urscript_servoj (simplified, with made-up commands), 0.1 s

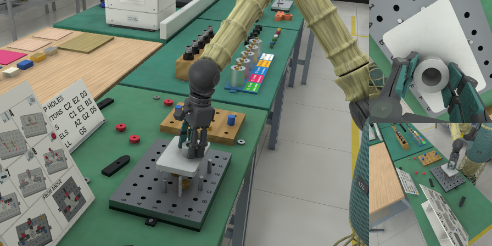R joints 151 29 30 117 -52 -53 -148, 660 -175 141, 11 1 -99, 30 -95 3, 49. Torso joints 583. Base. Camera 842 889 815, -13 -87 -48, -99 13 3
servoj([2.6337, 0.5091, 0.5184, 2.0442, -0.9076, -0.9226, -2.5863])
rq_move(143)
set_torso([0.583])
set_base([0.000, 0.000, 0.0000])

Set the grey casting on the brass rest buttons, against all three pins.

servoj([2.6363, 0.5064, 0.5149, 2.0518, -0.9153, -0.9130, -2.5781])
rq_move(165)
set_base([0.000, 0.000, -0.0002])
